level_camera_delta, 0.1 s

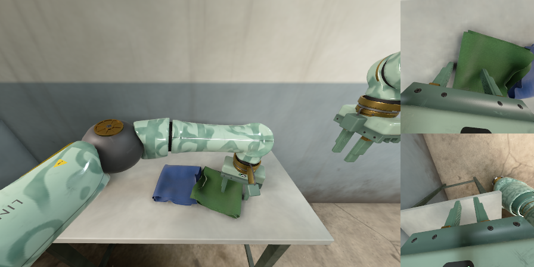R 400 240 287, 1 100 1, 0 1 -100, 29. L 112 388 270, -8 100 3, -94 -8 32, 63. Base. Head 0 32. Camera 1243, 0 52 85, 100 0 0

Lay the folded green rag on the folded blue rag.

R500500500 L499503501500500500497 B500500500 E499500
